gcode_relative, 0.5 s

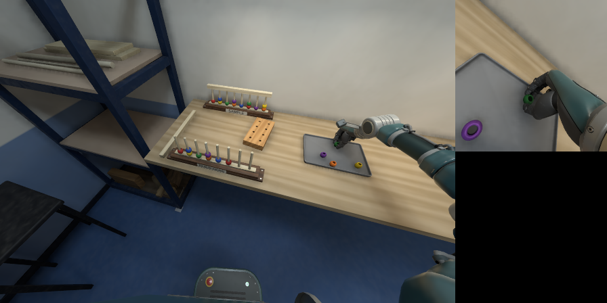R 653 -496 899, 0 -1 -100, 97 -24 0, 16, tips 15 29 125, 24 61 126, 6 60 125, -10 40 66, -22 39 59. Base. Camera 131 -2 1423, 65 4 -76, 5 -100 0

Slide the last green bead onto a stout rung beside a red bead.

G91 G1 X-12.2 Y39.5 Z45.4 A0.1 B-0.3 C0.9 S0.2
M100 (thumb) 0.0 5.4 -1.6
M100 (index) -0.4 -2.4 -0.9
M100 (middle) 0.1 -3.6 -1.3
M100 (ring) 0.2 -0.1 -4.2
M100 (little) 0.5 0.6 -3.8
